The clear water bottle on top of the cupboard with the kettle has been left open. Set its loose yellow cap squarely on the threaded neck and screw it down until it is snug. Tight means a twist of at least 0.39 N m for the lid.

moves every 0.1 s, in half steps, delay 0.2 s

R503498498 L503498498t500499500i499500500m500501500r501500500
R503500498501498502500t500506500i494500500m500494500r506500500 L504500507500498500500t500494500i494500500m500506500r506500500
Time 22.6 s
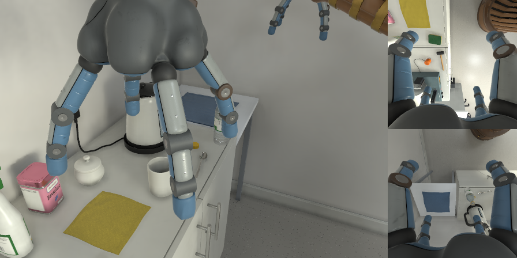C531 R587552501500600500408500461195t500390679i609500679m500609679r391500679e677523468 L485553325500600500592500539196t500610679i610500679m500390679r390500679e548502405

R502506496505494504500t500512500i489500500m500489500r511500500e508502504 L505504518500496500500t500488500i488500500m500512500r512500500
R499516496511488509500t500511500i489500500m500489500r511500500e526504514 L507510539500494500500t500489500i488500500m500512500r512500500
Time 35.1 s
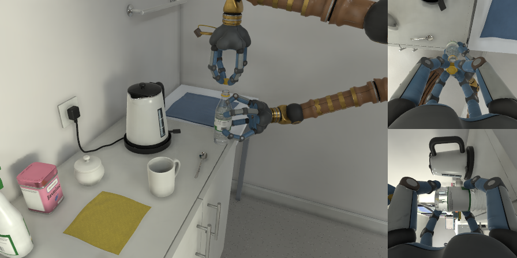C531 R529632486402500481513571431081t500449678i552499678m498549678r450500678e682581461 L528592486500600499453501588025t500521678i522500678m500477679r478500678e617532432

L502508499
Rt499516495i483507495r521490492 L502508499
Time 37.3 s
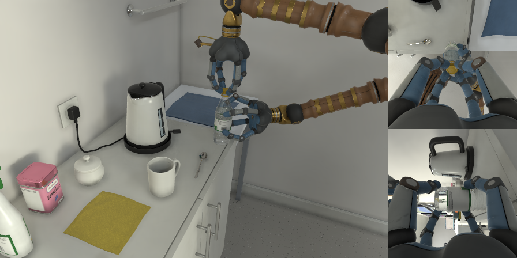C531 R529632486402500481513571431081t500449678i552499678m498549678r450499678e682581461 L528601487500600500465500594025t500521678i522500678m500477679r478500678e618538432

Rt499515495 L501502497500564500500
Rt499515495 L502502496500564500500
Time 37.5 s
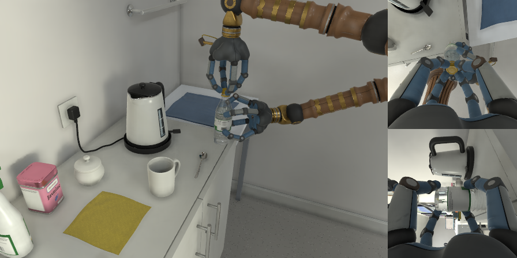C531 R529632486402500481513571431081t500449678i552498678m499549678r450499678e682581461 L528601486500600500487500599025t500521678i522500678m500477679r478500678e618539432

Rt499515496 L502502496500564500500
L502502496500564500500
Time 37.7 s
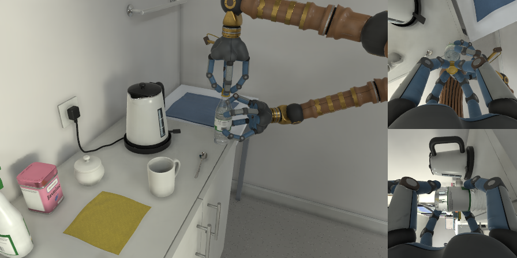C531 R529632486402500481513571431081t500449678i552499678m499549678r450499678e682581461 L528601486500600500511500599025t500521678i522499678m500477679r478500678e618540432

L501502497500564500500
Rt499516495 L501504497500564500500
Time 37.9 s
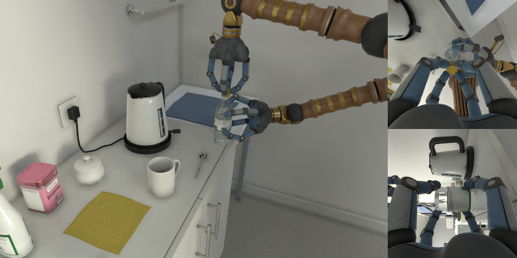C531 R529632486402500481513571431081t500449678i552499678m499549678r450499678e682581461 L528601486500600500529500596025t500521678i522499678m500477679r478500678e618541432

Rt499515495 L502502496500564500500
L502502496499564498500
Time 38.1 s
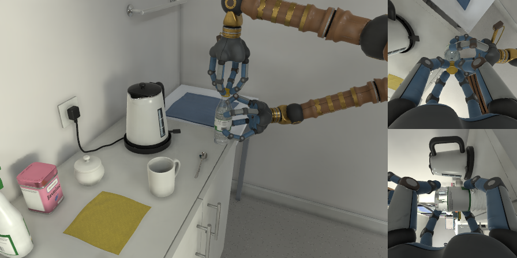C531 R529632486402500481513571431081t500449678i552499678m499549678r450499678e682581461 L528602486500600500557500582025t500521678i522499678m500477679r478500678e618543432

Rt499515495 L501502497499564498500
Rt499515496 L499502496500564500500
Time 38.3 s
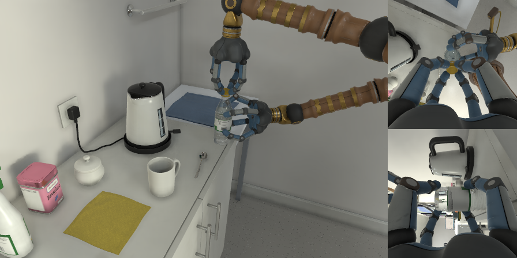C531 R529632486402500481513571431081t500449678i552499678m499549678r450499678e682581461 L528602486499600500575500566025t500521678i522499678m500477679r478500678e618544432

L499502496500564500500
L501502497500564500500
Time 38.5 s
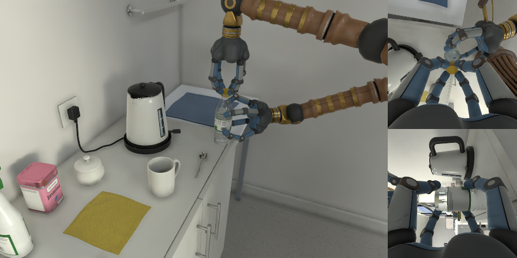C531 R529632486402500481513571431081t500449678i552499678m498549678r450499678e682581461 L528602486500600500589500547025t500521678i522499678m500477679r478500678e617545432

Rt499515495m510483495 L499502496500564500500
L499502496500564500500
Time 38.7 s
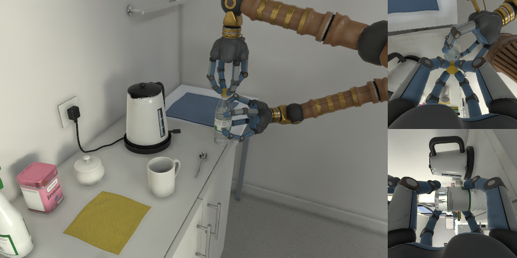C531 R529632486402500481513571431081t500449678i552499678m499549678r450499678e682581461 L528602486500600500597500524025t500521678i522499678m500477679r478500678e617546432

Rt499516495 L499502496500564500500t499476485i467500478r535497477
Rt499515495 L499502496500564500500
